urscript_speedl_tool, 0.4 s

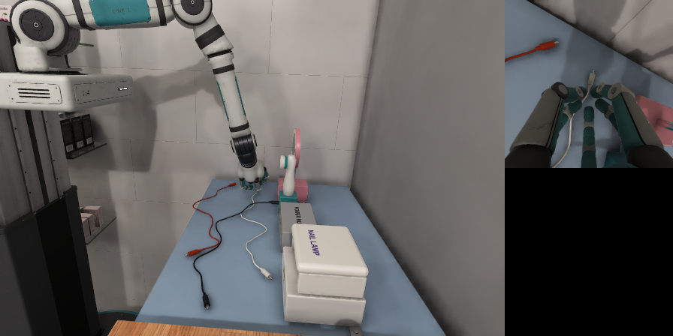R 25 416 1044, 18 78 60, 85 19 -50, 23, tips 0 -19 147, 18 -6 146, 11 15 146, -12 17 146, -19 -6 146. Base. Camera 467, 1 32 95, 100 -4 0

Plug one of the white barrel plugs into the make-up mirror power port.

speedl(in_tool([0.019, -0.010, 0.025, 0.06, -0.02, -0.08]), a=5)
rq_move(217)
set_thumb([0.000, 0.000, 0.000])
set_index([0.000, 0.000, 0.000])
set_middle([0.000, 0.000, 0.000])
set_ring([0.000, 0.000, 0.000])
set_little([0.000, 0.000, 0.000])
set_base([0.000, 0.000, 0.000])
